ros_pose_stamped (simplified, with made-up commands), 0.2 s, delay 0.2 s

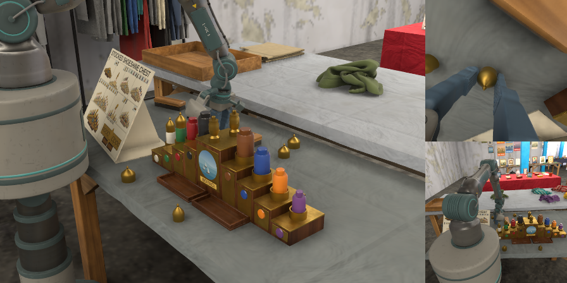R 592 -3 739, -9 18 -98, -87 -48 -1, 35. Base. Camera -52 -1373 1340, 39 84 -38, 90 -43 -3
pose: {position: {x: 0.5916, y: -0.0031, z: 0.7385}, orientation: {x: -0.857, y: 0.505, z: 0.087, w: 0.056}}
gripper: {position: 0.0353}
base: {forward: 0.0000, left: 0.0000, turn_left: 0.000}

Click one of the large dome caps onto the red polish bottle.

pose: {position: {x: 0.5680, y: -0.0310, z: 0.8125}, orientation: {x: -0.852, y: 0.513, z: 0.086, w: 0.056}}
gripper: {position: 0.0004}
